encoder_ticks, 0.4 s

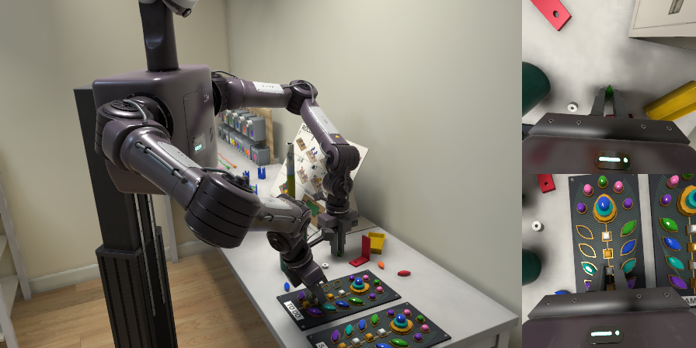R joints 75 34 -113 110 -40 -35 114, 417 -36 825, 32 25 -91, 61 -79 0, 16. L joints 80 44 -111 98 -63 -11 94, 438 208 817, 0 0 -100, 75 66 0, 13. Torso joints 779. Base. Camera 539 -921 1460, -26 91 -33, 97 26 -5
2896,2437,766,3302,1588,1649,3347,16,2960,2551,781,3163,1337,1921,3119,13,779,0,0,2048

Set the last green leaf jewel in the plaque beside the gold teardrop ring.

2897,2437,767,3304,1586,1648,3349,27,2959,2551,780,3163,1338,1920,3119,0,779,0,0,2048
